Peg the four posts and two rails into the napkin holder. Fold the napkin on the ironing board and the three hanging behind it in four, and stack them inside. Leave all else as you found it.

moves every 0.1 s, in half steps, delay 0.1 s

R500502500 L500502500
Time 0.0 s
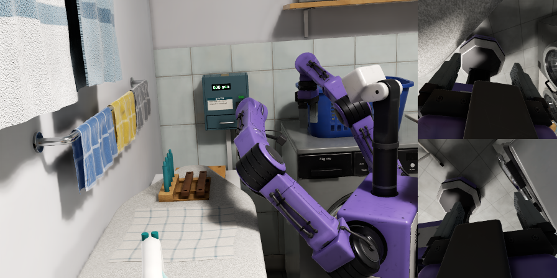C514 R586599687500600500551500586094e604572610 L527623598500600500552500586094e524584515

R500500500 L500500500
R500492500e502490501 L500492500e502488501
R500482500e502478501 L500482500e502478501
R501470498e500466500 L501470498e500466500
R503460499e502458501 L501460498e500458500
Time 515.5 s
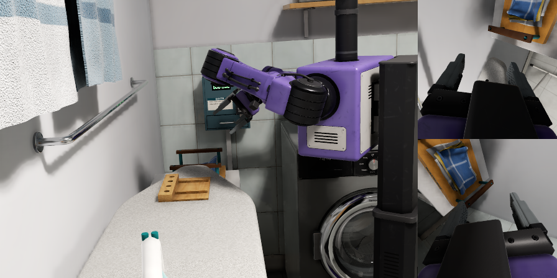C514 R513589713422562512439421510080e638568718 L506589671422561513560579491080e506533596

done
